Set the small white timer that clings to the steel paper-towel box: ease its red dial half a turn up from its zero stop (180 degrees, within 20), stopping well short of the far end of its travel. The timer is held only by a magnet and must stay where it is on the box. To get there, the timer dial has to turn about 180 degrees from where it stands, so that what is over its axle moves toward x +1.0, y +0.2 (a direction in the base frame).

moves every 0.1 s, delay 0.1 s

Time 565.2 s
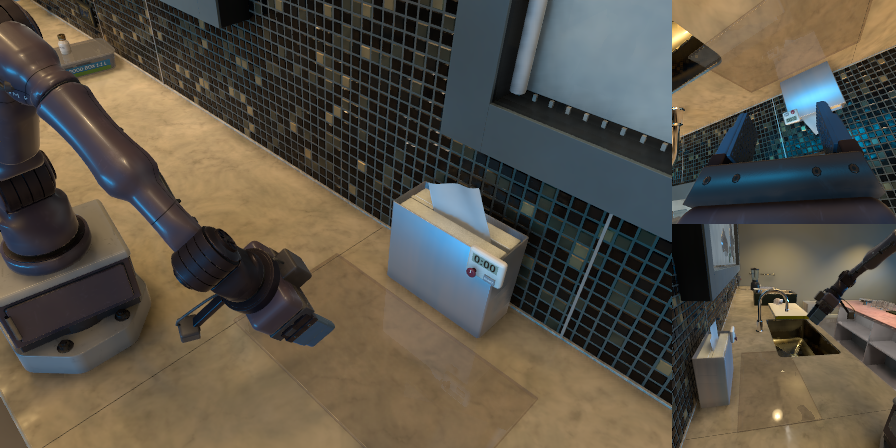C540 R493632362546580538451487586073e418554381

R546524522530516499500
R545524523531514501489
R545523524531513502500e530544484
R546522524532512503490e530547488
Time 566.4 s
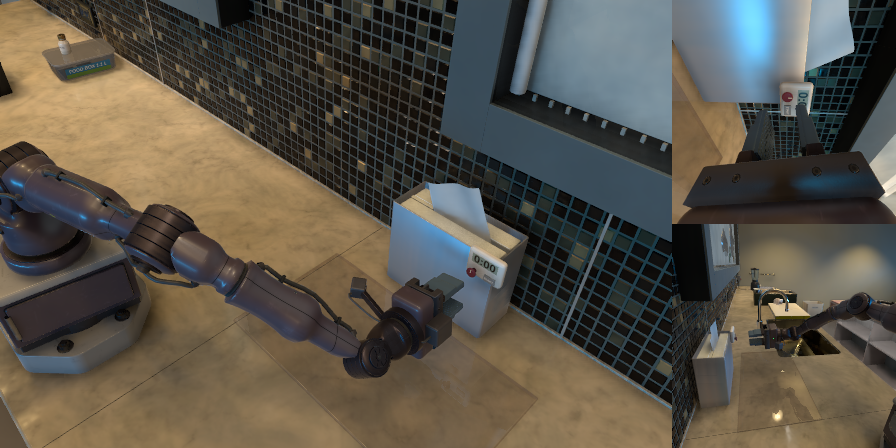C540 R547655393571505570493401514030e450610370

R509499508507501501500
R504500504
hold
hold
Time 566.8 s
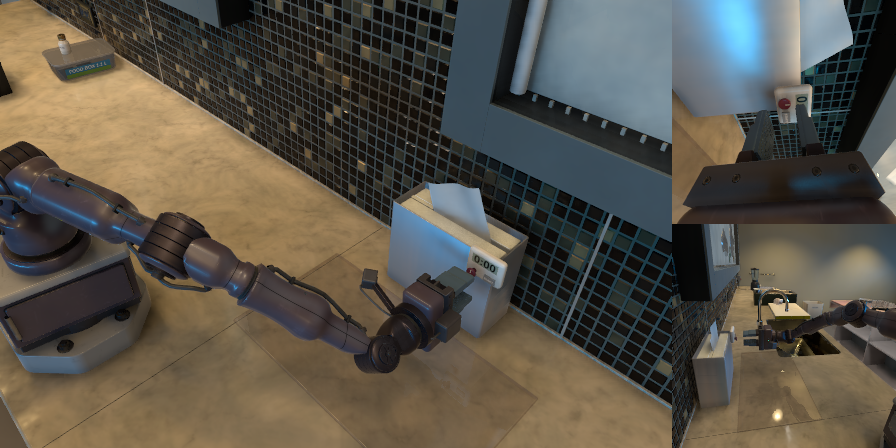C540 R551655396572500569494400506030e452616373

hold
R502500504500500500492
R505500507
R507499510
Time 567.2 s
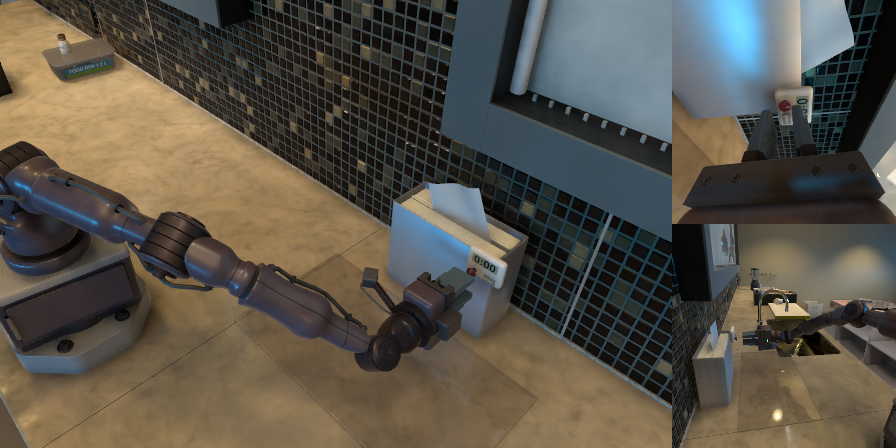C540 R551655397572500569494400506022e453616374

R507499509
R506500508
R505500506
R504500504
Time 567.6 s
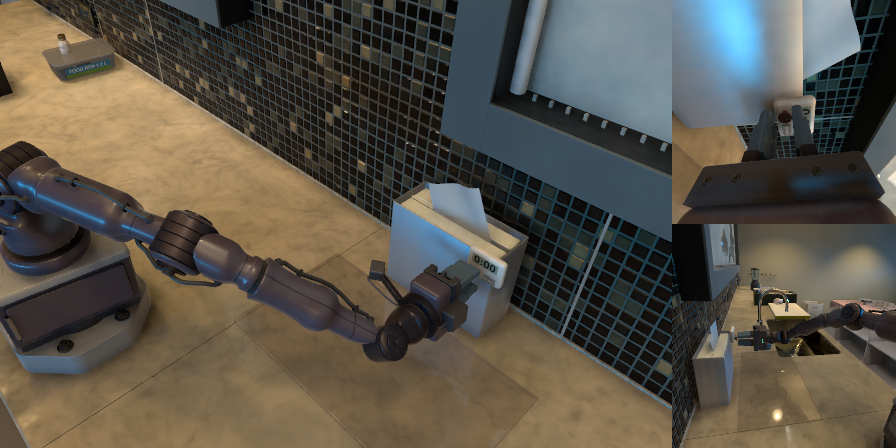C540 R554655400572500569494400506022e454617377

R502500502
hold
hold
R500500500501500501500
hold
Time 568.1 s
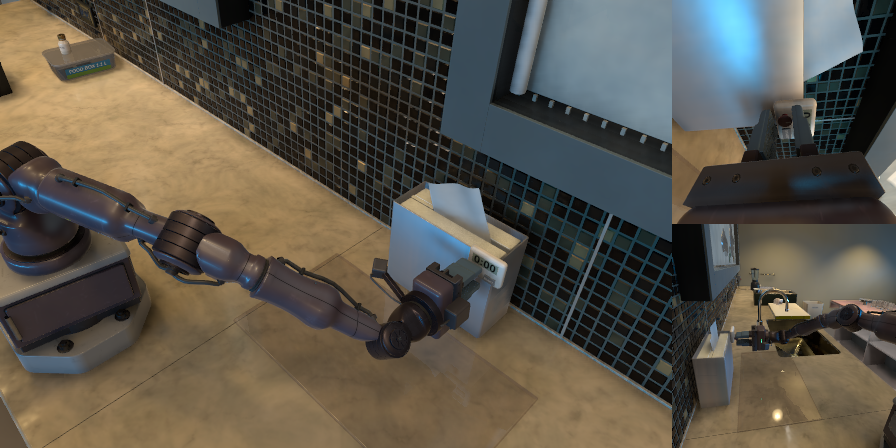C540 R555655401572500569494400506022e455618378

R500500500501500501500
hold
hold
R500499499501500501500
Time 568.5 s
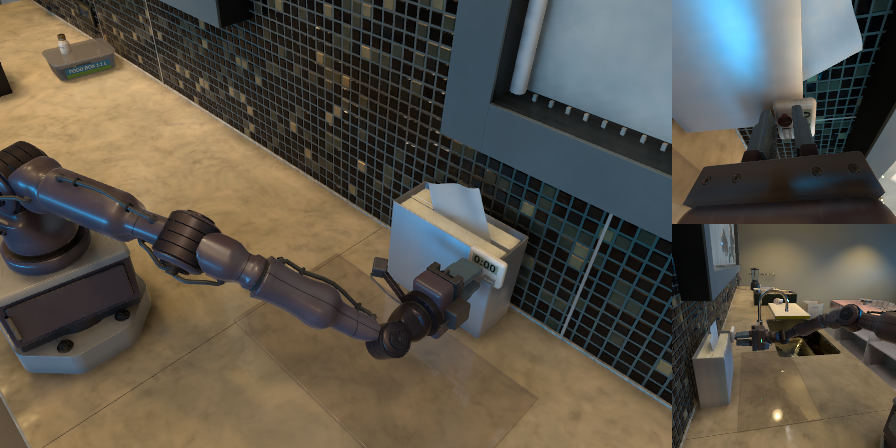C540 R555655401572500569496400505022e455618378

R500499499502500502497
hold
R500500500501500500497
hold
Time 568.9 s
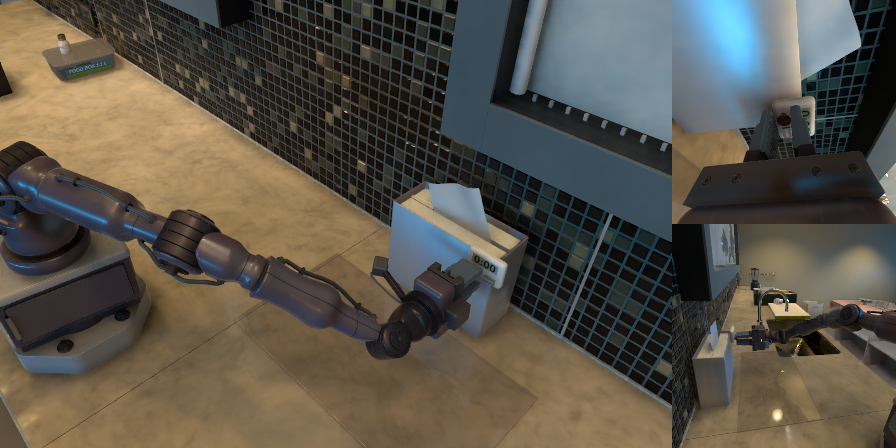C540 R555654401572500569498400503019e455618378

R500500500500500500500
hold
hold
R500500500503500503500
R500500500506500506500
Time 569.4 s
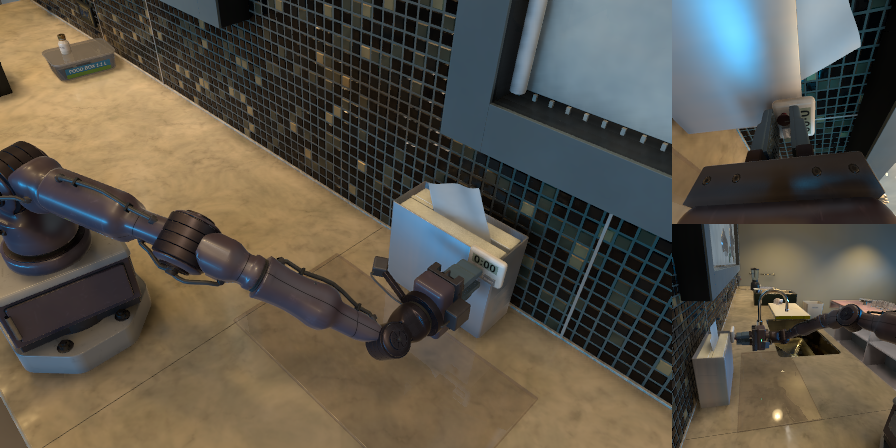C540 R555654401572500569498400502016e455618378

R500500500510500509500
R500500500512500512500
R500500500513500513500
R500500500514500513500
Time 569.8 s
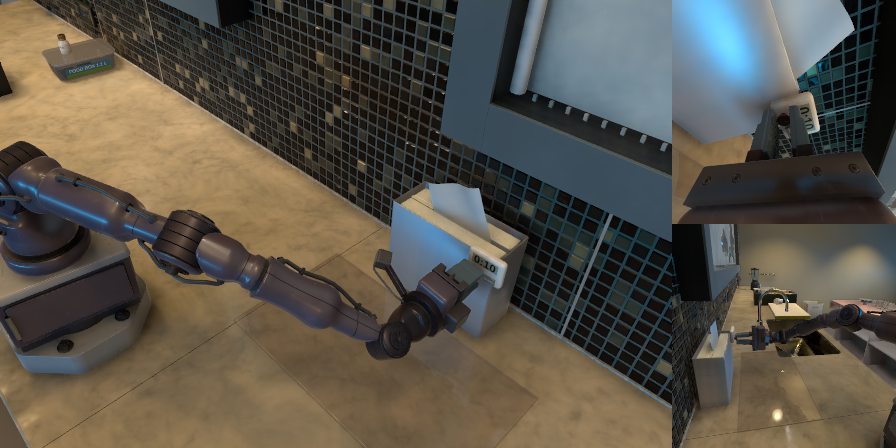C540 R555655401572500569511401489016e455618378

R500500500514500513500
R500500500514500513500
R500500500514500513500
R500500500514500513500
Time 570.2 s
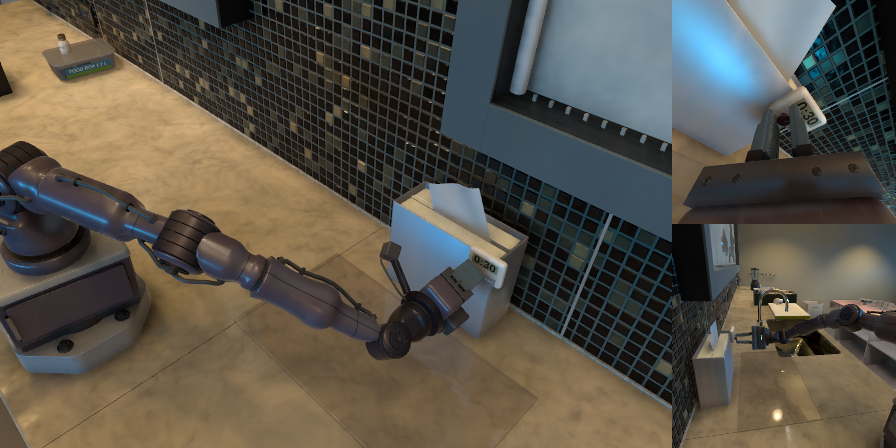C540 R555655401572500569532411466016e455618378

R500500500513500513500
R500500500513500513500
R500500500514500513500
R500500500514500513500
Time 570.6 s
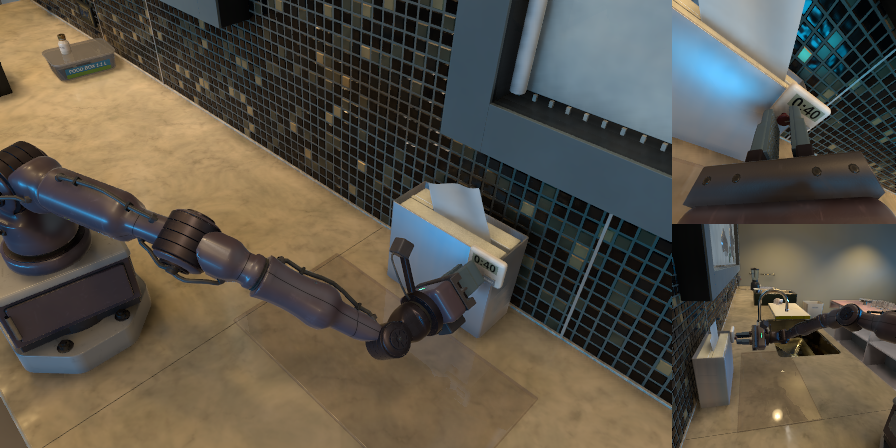C540 R555655401572500569548428450016e455618378

R500500500514500513500
R500500500514500513500
R500500500514500513500
R500500500513500513500
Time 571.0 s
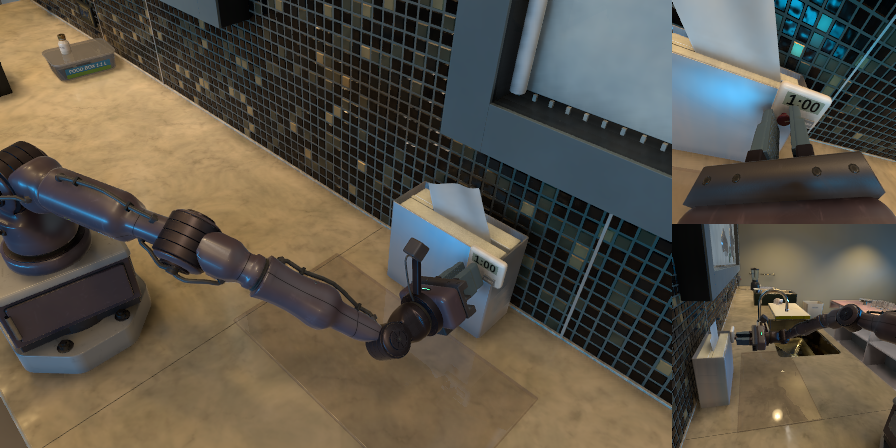C540 R555655401572500569560451437016e455618378

R500500500513500513500
R500500500514500513500
R500500500514500513500
R500500500514500513500
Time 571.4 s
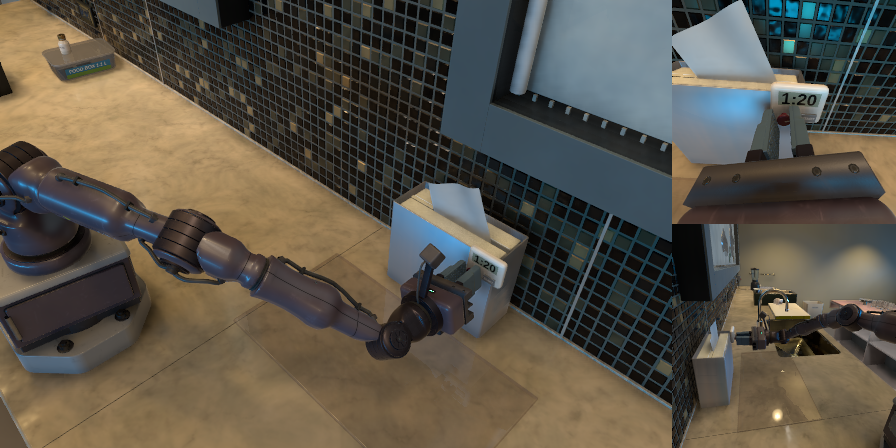C540 R555655401572500569568478430016e455618378

R500500500513500513500
R500500500513500513500
R500500500514500513500
R500500500514500513500
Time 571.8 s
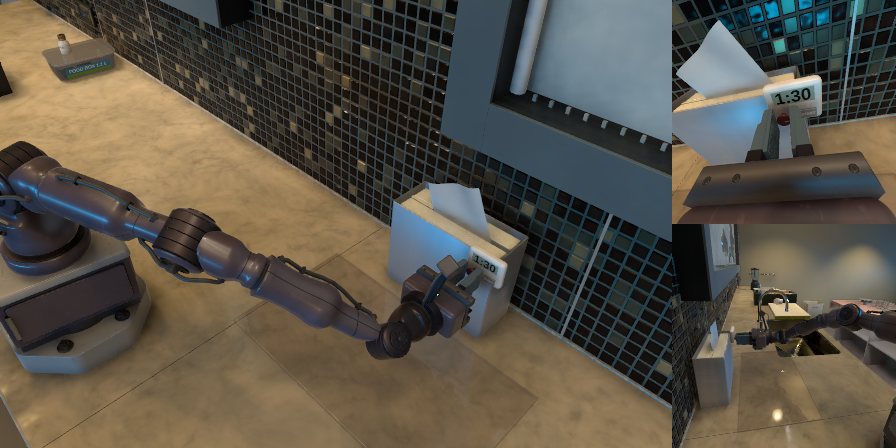C540 R555655401572500569569507428016e455618378

R500500500514500513500
R500500500514500513500
R500500500513500513500
R500500500513500513500
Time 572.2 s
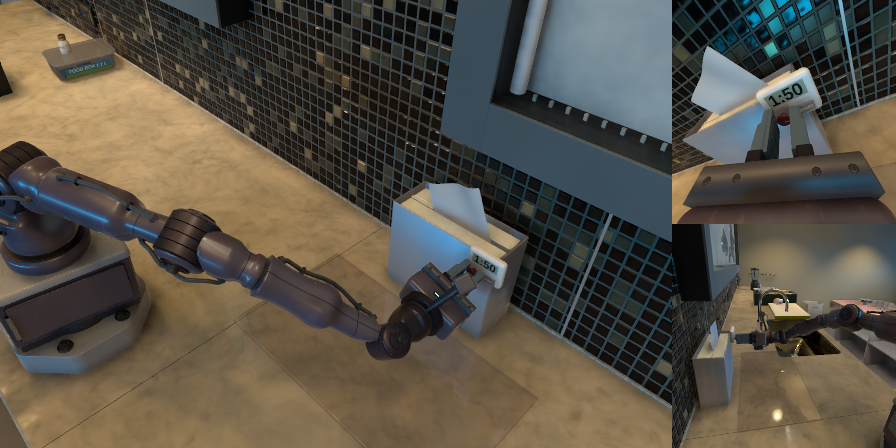C540 R555655401572500569565535432016e455618378

R500500500514500513500
R500500500514500513500
R500500500514500513500e502498503
R500500500514500513500
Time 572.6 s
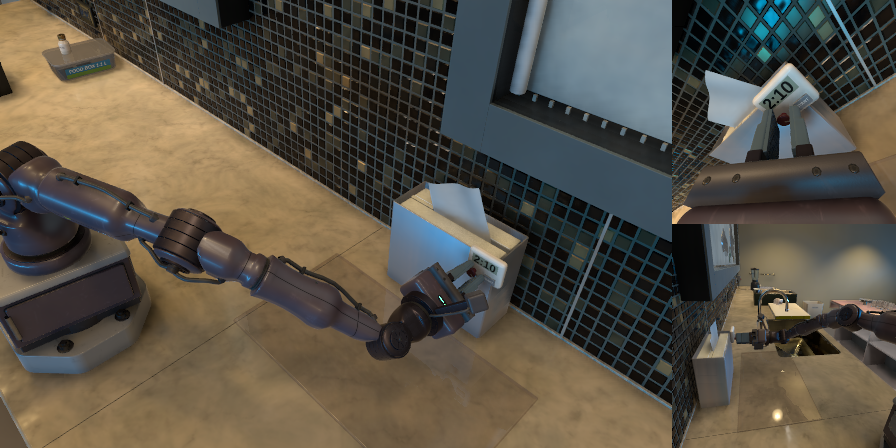C540 R555655401572500569555560443016e455618378

R500500500513500513500
R501500500513500513500
R500499500513500513500
R500499501514500513500
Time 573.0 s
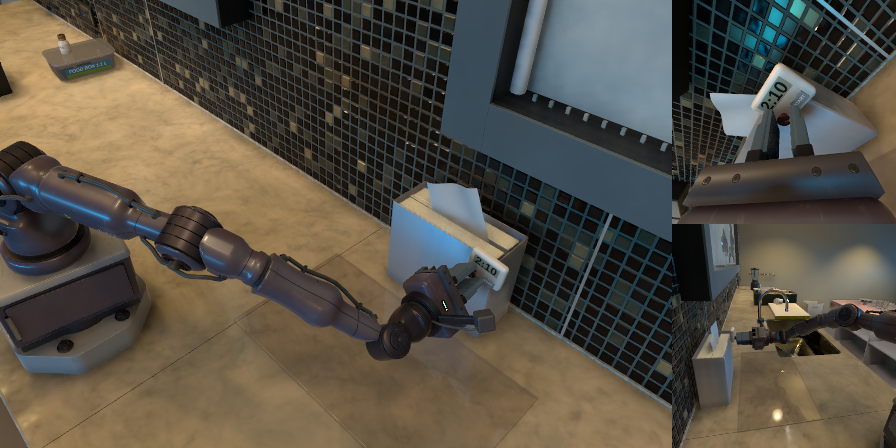C540 R555655401572500569541580457016e455618379

R500500500514500513500
R501500500513500513500
R501500501513500513500
R500501501514500513500
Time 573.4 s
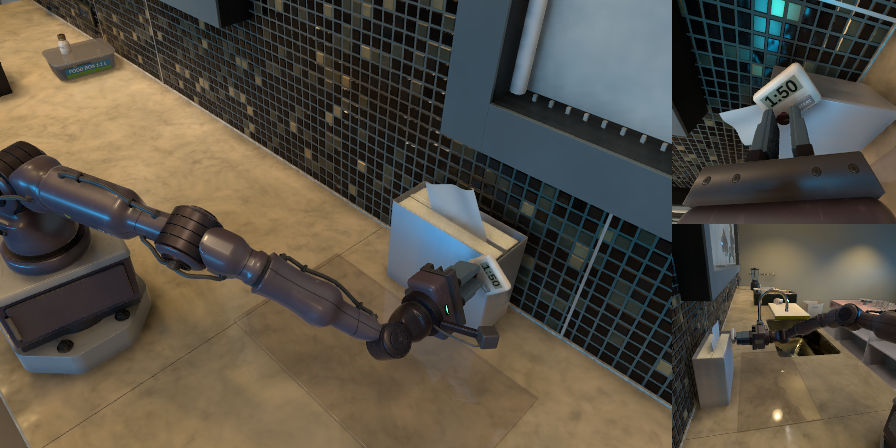C540 R555654401572500569524594475017e455617379

R500500500514500513496
R500501500513500513500
R500500500510500510509
R500500500507500507500
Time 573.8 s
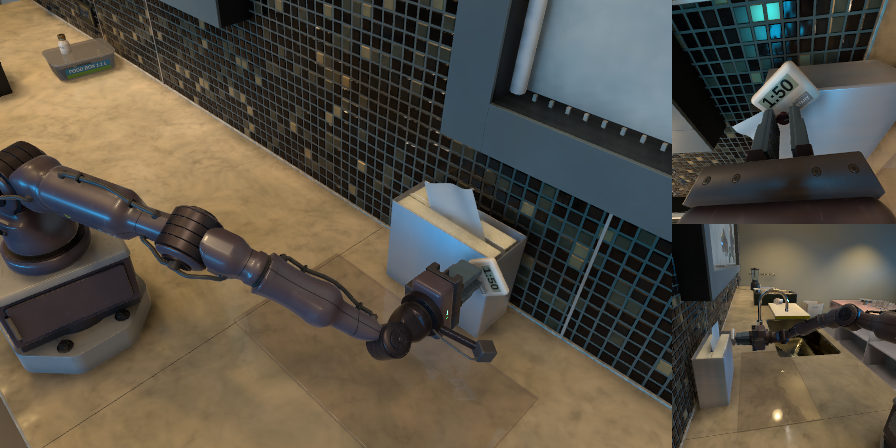C540 R555655401572500569505600495016e455618379

R500500500504500504500
hold
hold
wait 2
R500499500496500495500
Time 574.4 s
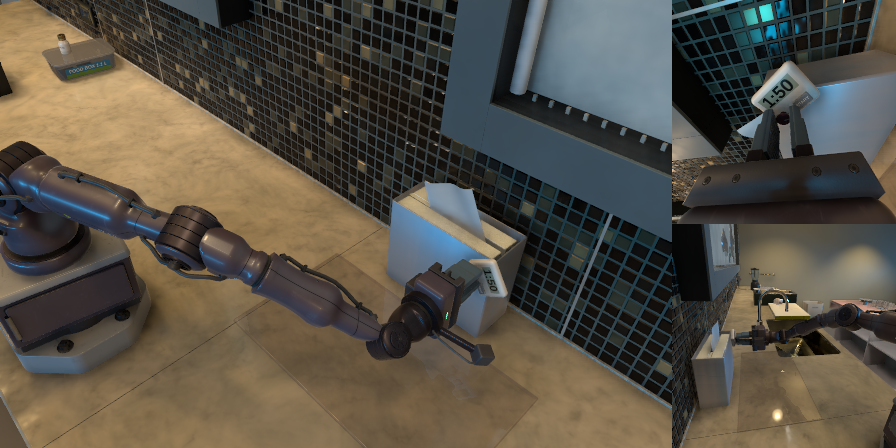C540 R555655401572500569500600500016e455618379

R500500501491500491500
R500500501489500489500
R499500501489500489500
R499500501489500490500
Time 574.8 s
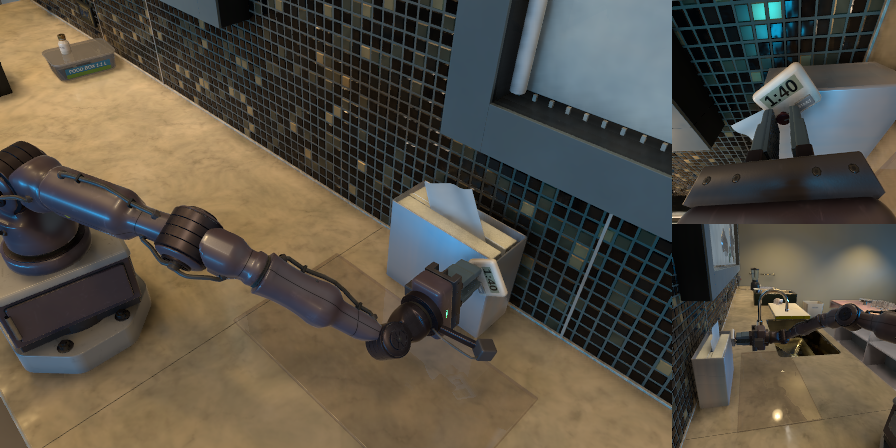C540 R555655401572500569511599489016e455618379

R500500501490500490500
R500500500493500494500
hold
hold
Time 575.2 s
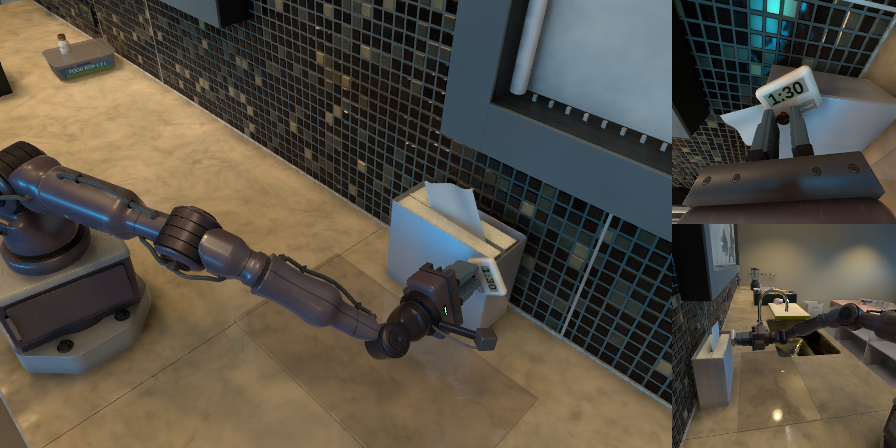C540 R554655402572500569523594476016e455617379

hold
R500500500497500496500
R500500500492500492500
R500500500488500488500
R500500500485500485500
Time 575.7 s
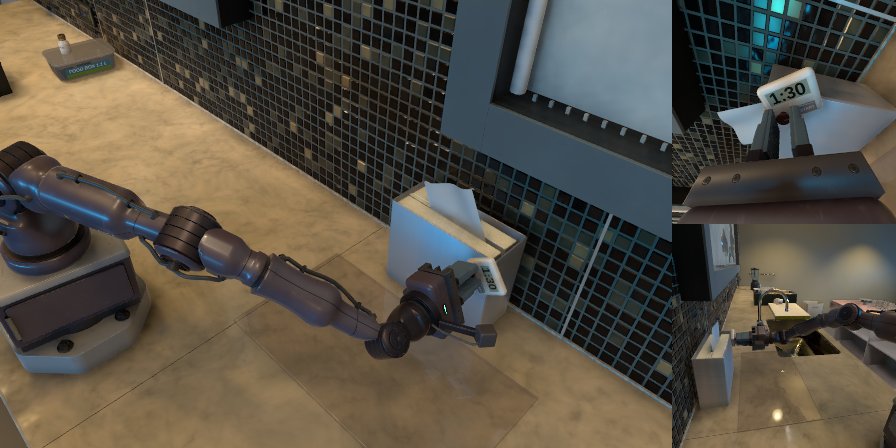C540 R555655402572500569529591470016e455617379

R500500501483500483500
R500500501482500483500
R500500501483500483500
R500500501484500484500
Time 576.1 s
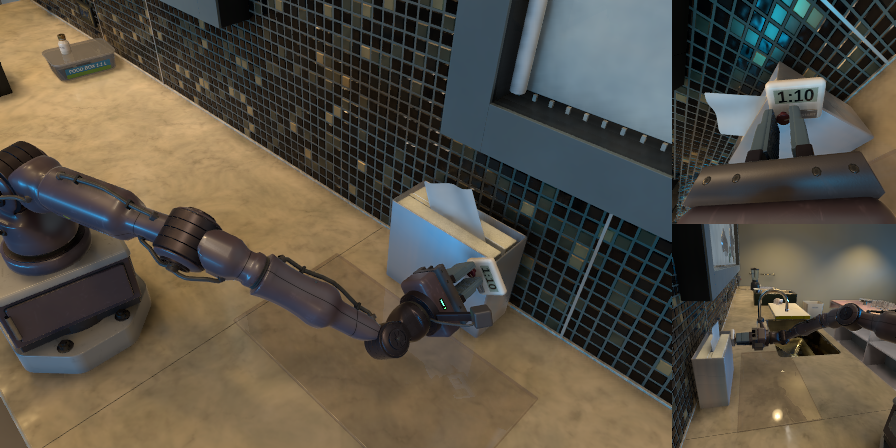C540 R555655402572500569546574452016e455617378

R500500501486500487500
R500500501490500491500
R500500501495500495500
hold
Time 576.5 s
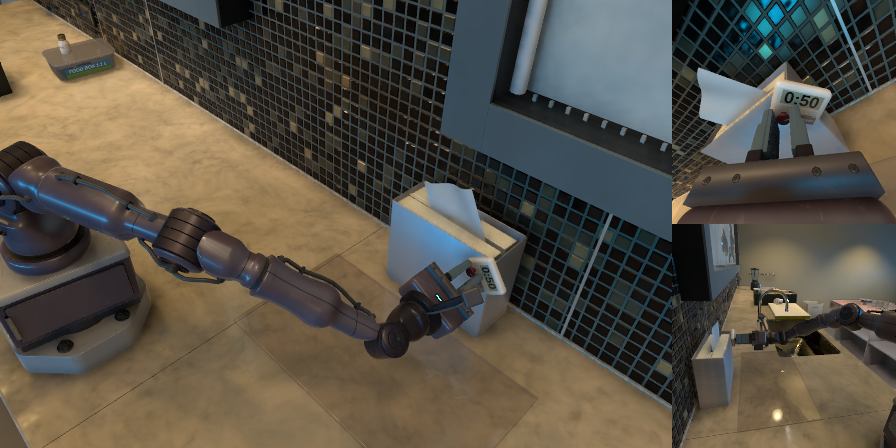C540 R555655402572500569560549437016e455617378

hold
R500500501497499497500e502498503
R500500501493499493500
R500500500489500489500
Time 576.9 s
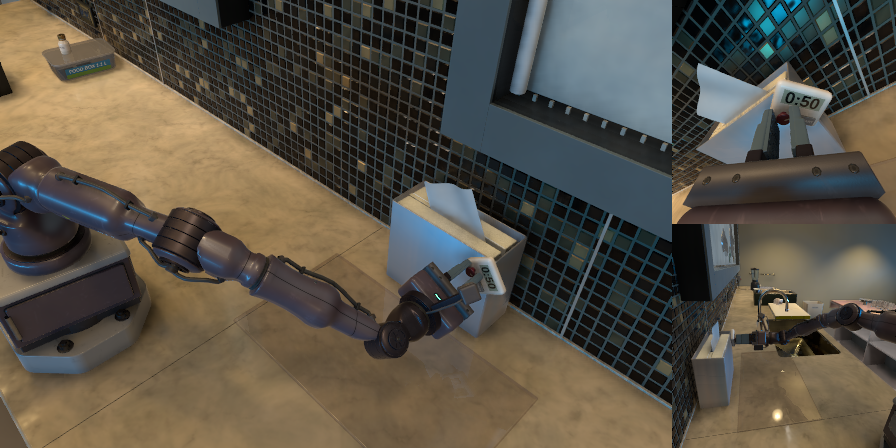C540 R555655402573500569561546436016e455617379

R500500499486500487500
R501499499484500486500
R501500499484500485500
R500501500485500485500
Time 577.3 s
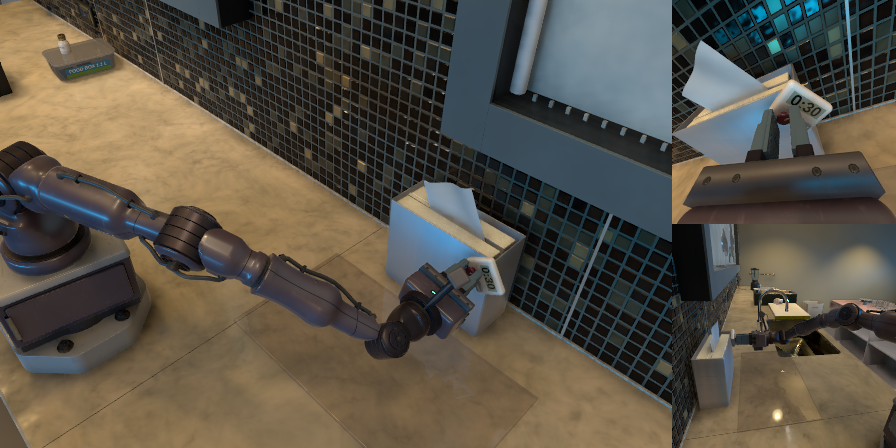C540 R555655402572501569568519429016e455617379

R500500500485500485500
R500500500484500485500
R500500500484500485500
R500500500484500485500
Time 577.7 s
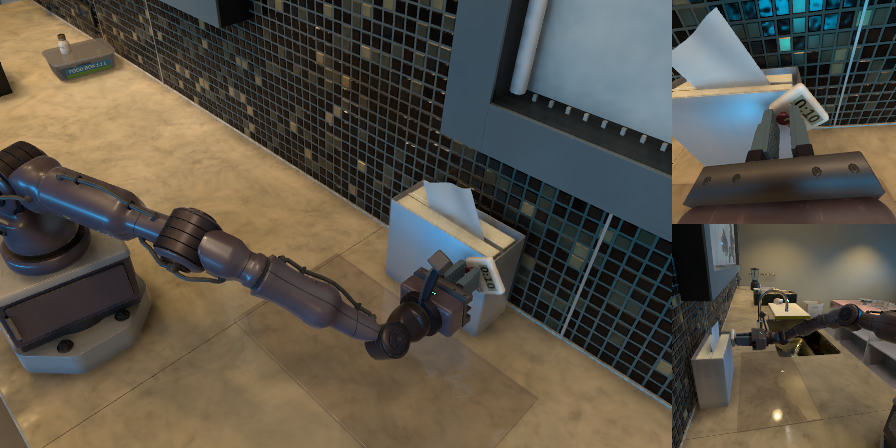C540 R555655402572500569569486429016e455618379

R500500500485500485500
R500500500485500485500
R500499500485500485500
R500499500487500488500
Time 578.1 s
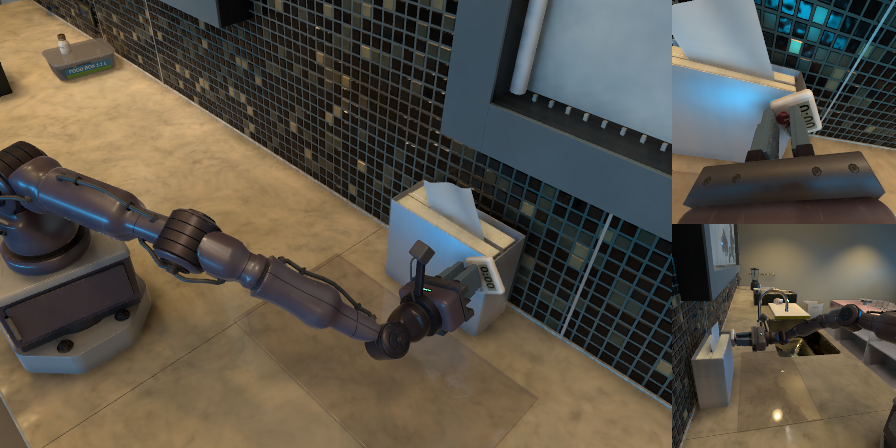C540 R555655401572500569562455435017e455618378

R500500500491500491500
R500500501495500495500
hold
hold
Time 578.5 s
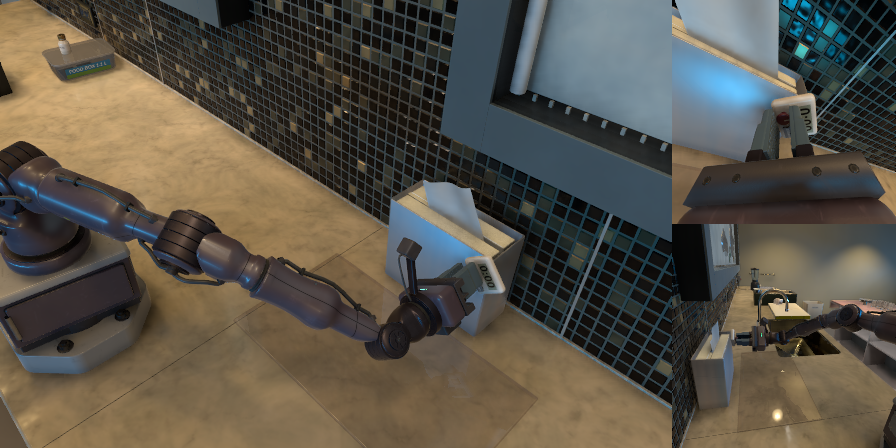C540 R555655401572500569555439443016e455618378

R500500500494500495508
R500499500488500489500
R500499500486500486500
R500500500487500487500
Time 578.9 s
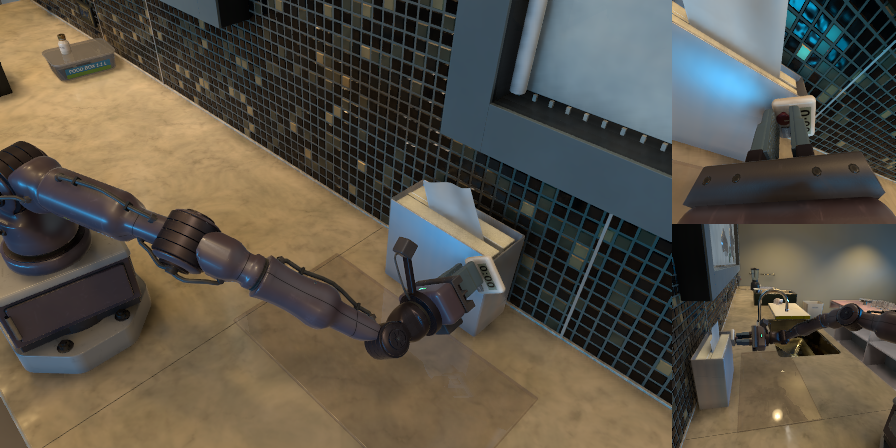C540 R555655401572500569549430449016e455618378

R501500500491500492500
hold
hold
R500500500494500494500
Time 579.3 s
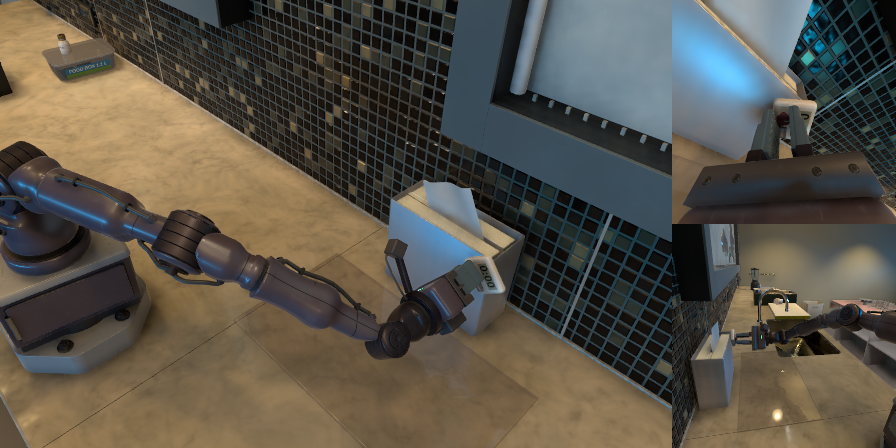C540 R555655401572500569540418459016e455618378

R500501500488500489500
R500501500486500487500
R500501501487500487500
R500501501491500492500
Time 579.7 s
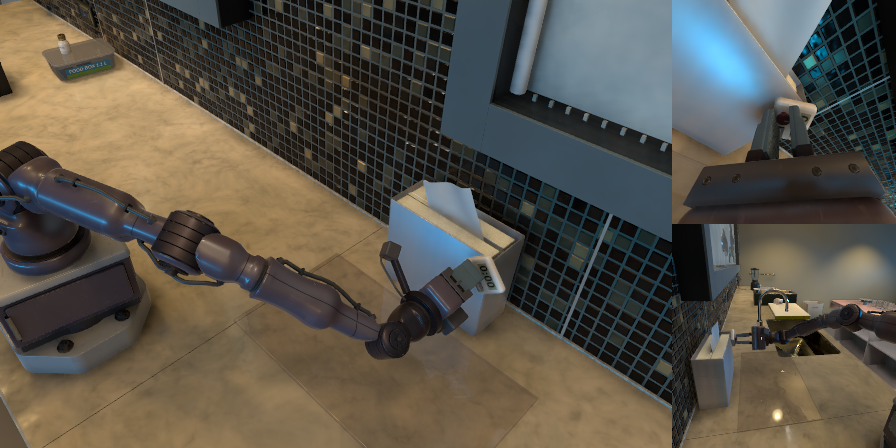C540 R555655401572500569528409470016e455618378

Re502498503
hold
hold
hold
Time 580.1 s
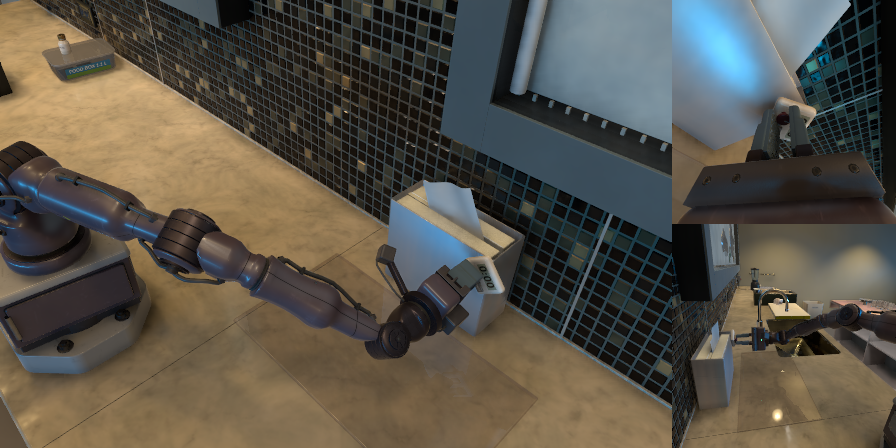C540 R555655401572500569522405478016e455618378

R499500501505500505500
R499500501511500511500
R499500501518500517500
R498501502523500521500
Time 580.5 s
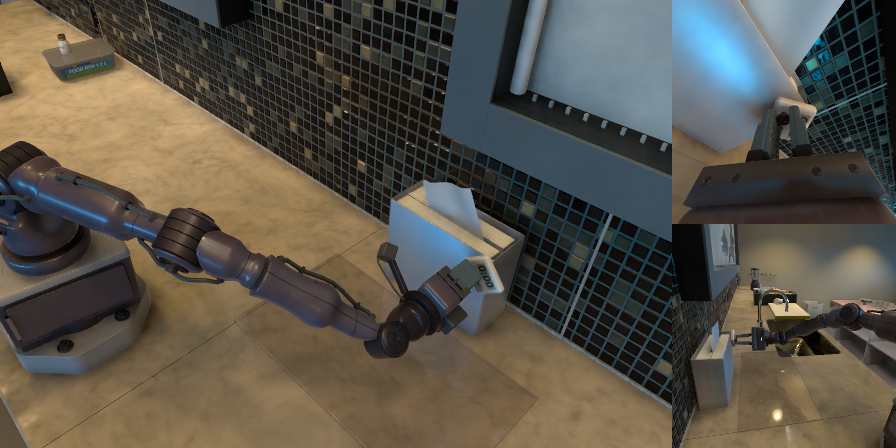C540 R554655402573500569529409470016e455617378

R498501503525499523500
R498501502524499523500
R498500502520500519500
R498500501514500514500
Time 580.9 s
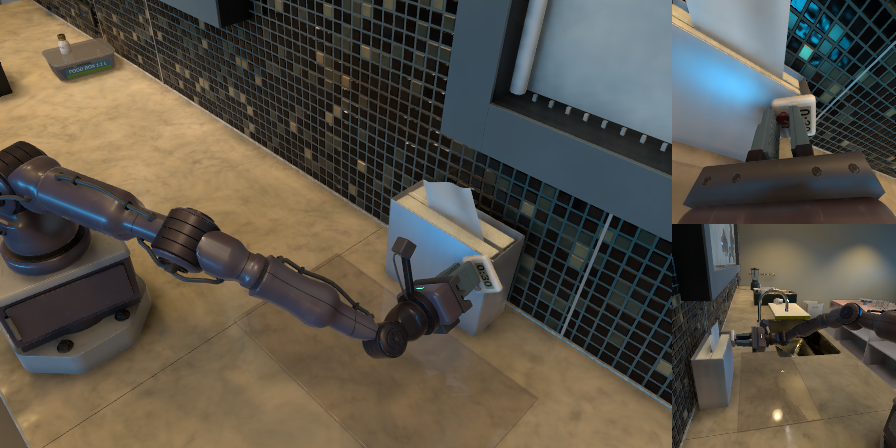C540 R554656402572500569555439443016e455617378

R499500501507500507500
hold
hold
R500500500504500503500
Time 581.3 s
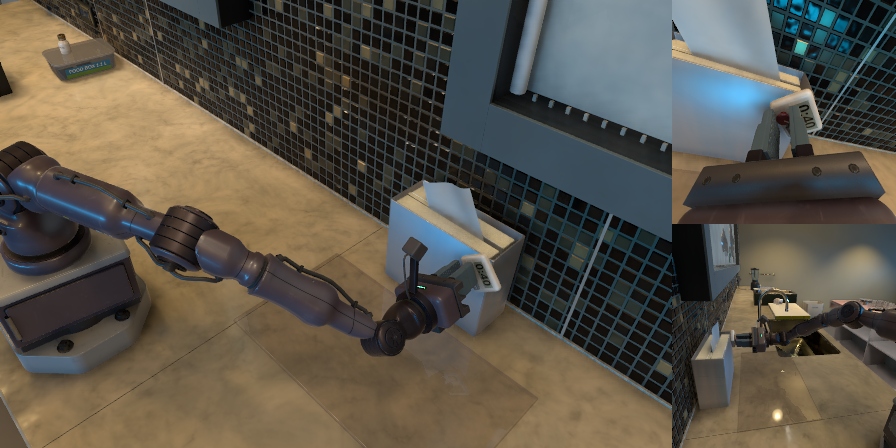C540 R553656403572500569561454436016e454616377

R500500500508500507500
R500500500511500510500
R500500500514500513500
R500500500515500515500
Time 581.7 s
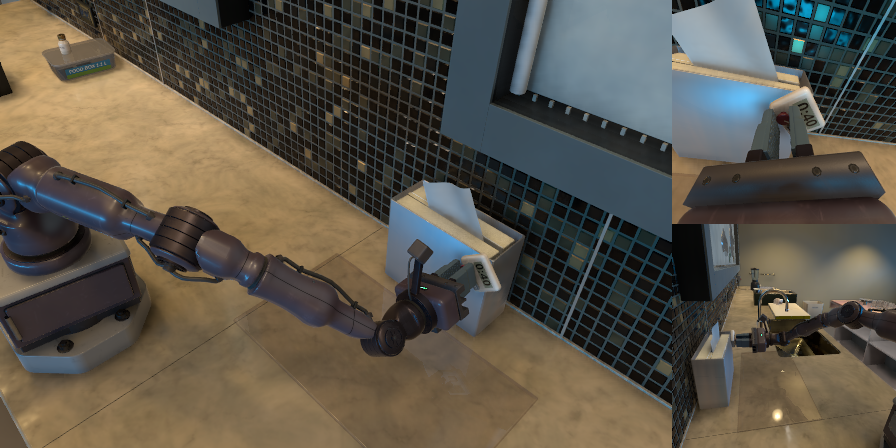C540 R553656403572500569564464432016e454616377

R500500500516500515500
R500500500516500515500
R500500500516500515500
R500500501515500515500
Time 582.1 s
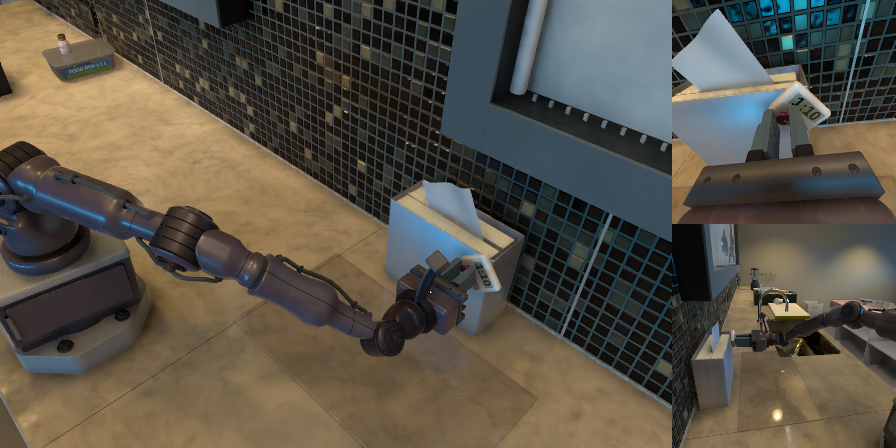C540 R553656403572500569569495428016e454616377

R500500501515500515500
R500500501516500515500
R500500501516500515500
R500500500516500515500
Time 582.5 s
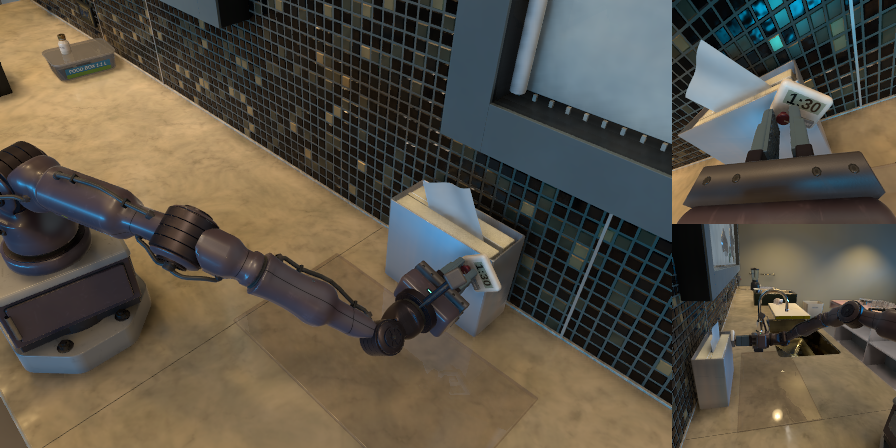C540 R553656403572500569566528431016e454616377

R500500500515500514500
R500500500512500511500
R500500500508500508500
R500500500504500505500
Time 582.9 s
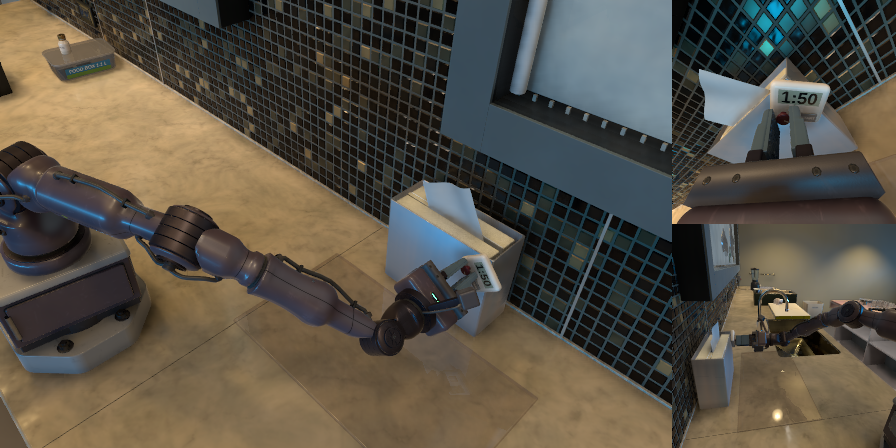C540 R553656403572500569557556440016e454616377

hold
hold
R500500500503500503500
R500499500507500506500
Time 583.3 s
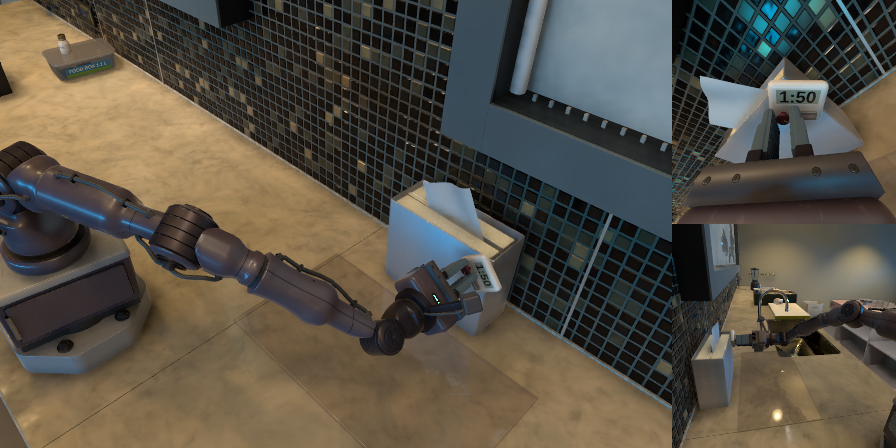C540 R553656403572500569554563444016e454616377

R500499501511500510500
R500499501513500513500e501497503
R500499501514500514500e501497503
R500499501515500514500e501498501
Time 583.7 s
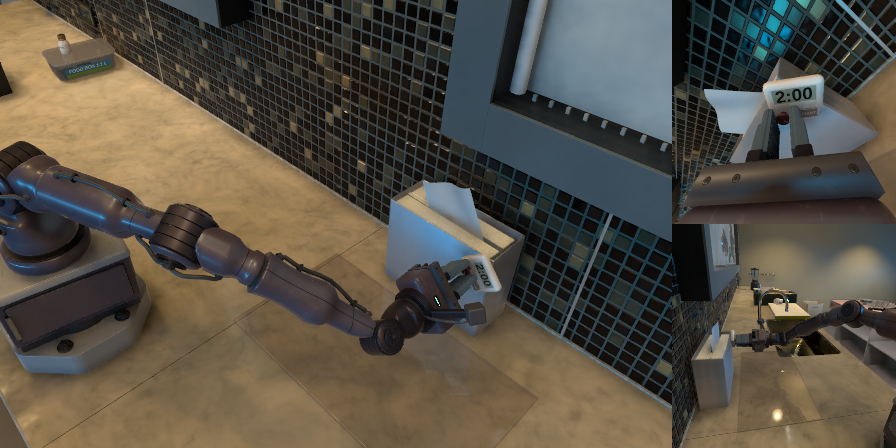C540 R553655403572500569544578454016e455615378

R500499501515500514500
R500499501514500514500
R500499500514500514500
R500499500515500514500
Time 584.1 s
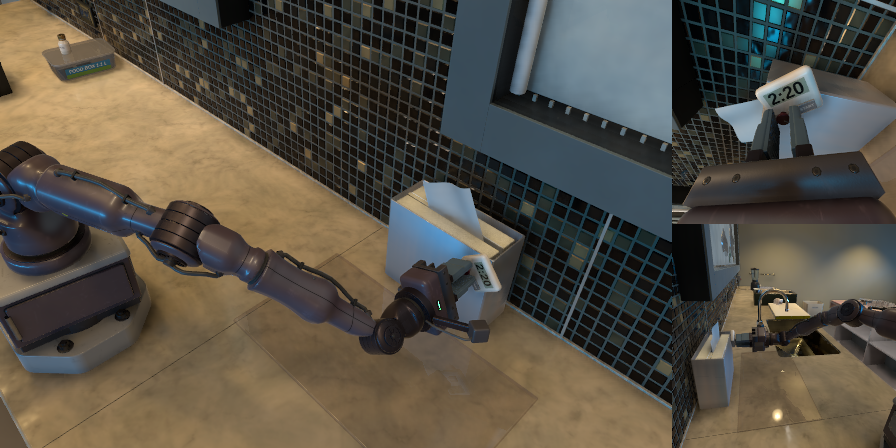C540 R553655404572500569525593474016e455614378

R500499500515500514500
R500499500515500514500
R500499500514500514500
R500499500514500514500
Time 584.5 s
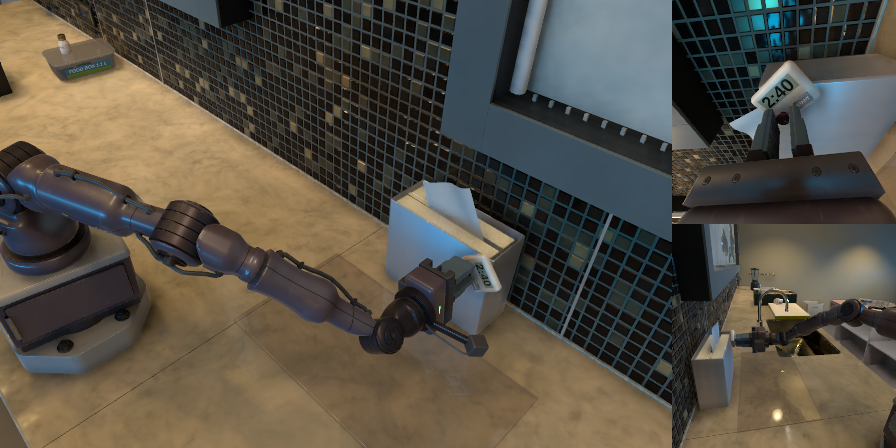C540 R553655404572500569504600496016e455614378

R500499500514500514500
R500499500514500513500
R500500500512500511500
R500500500509500508500
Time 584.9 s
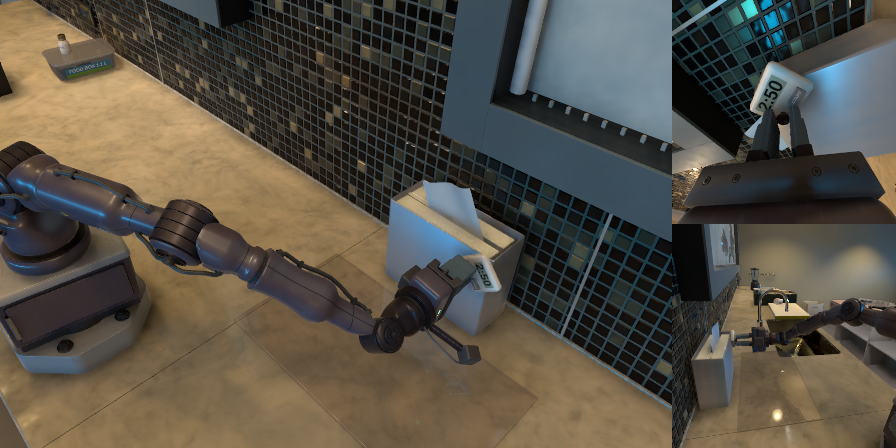C540 R553655404572500569484597517016e455614378

hold
R500500500501500501500
hold
hold
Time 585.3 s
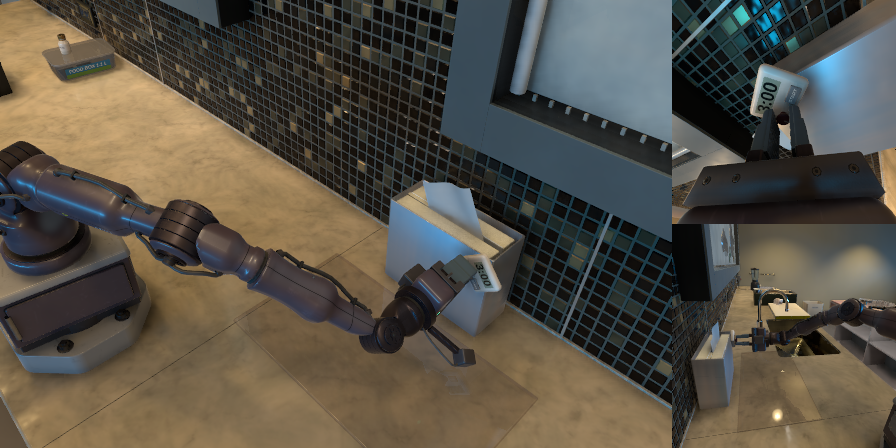C540 R553655404572500569476594525016e455614378

R500500500500500500510
R500500500500500500503
hold
hold
hold
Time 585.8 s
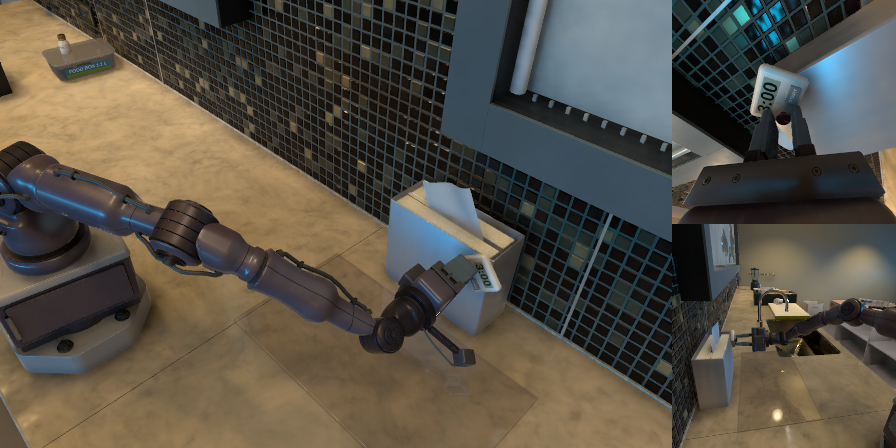C540 R553654404572500569476594525019e455614378

hold
R497500498500500500511
R495500495499500499516
R497500495492500493500
R500500497484500485510
R501501497475501476500
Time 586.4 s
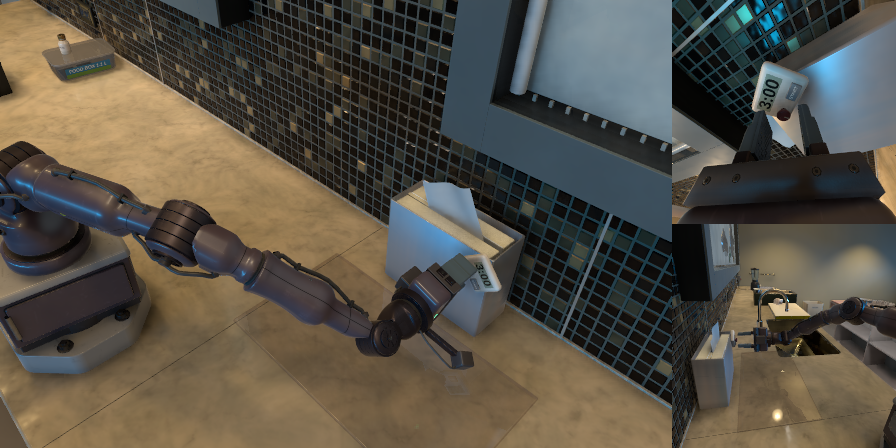C540 R551655402572500569481596520035e454613376

R501501497468501470509
R502501497465500467500e501502502
R502500497464500466510e502503503
R502501497464500466500
